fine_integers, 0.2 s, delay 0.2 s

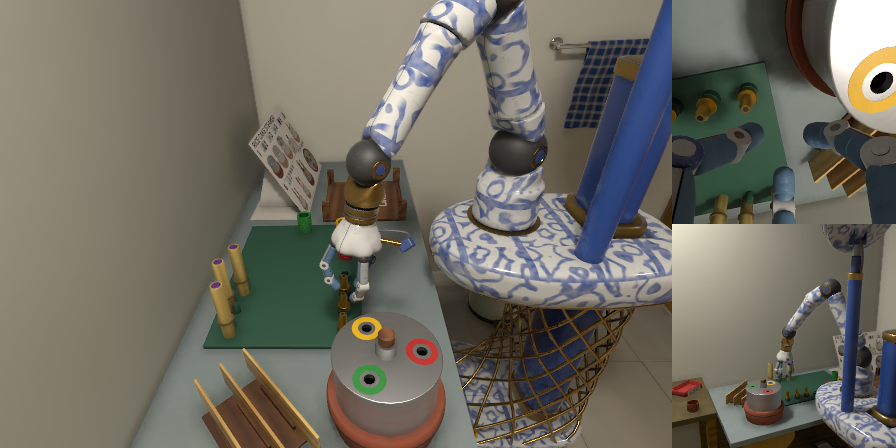R 417 225 191, 15 9 -98, 63 76 16, 35, tips 0 -26 147, 22 12 147, -22 13 147. Camera 396 782 692, 6 -84 -54, -100 -4 -5
41746,22483,19107,10253,28441,2040,3517,0,-2566,14687,2206,1248,14674,-2232,1285,14679

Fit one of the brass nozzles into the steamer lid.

43192,19263,13662,13865,26531,3083,3544,0,-2536,14723,2241,1259,14685,-2212,1235,14714
